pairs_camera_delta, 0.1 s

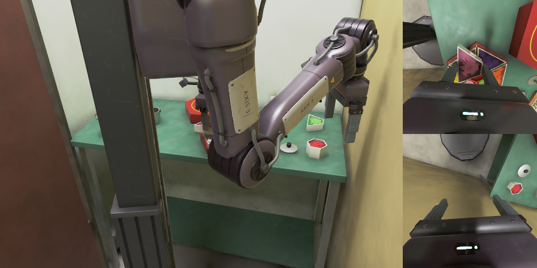R 324 -22 788, 5 86 50, -5 -50 87, 110. L 29 -40 1176, 6 86 50, 42 -48 77, 56. Base. Camera 642, -5 -86 -50

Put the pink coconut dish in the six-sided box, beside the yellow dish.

R: position x=+0 y=+0 z=+0 rotation rx=+0.0 ry=+0.0 rz=-0.1 | L: position x=+36 y=+6 z=-13 rotation rx=-1.2 ry=-19.2 rz=-11.0 grip=-4 | base forward=+0 left=+0 turn_left=+0.0
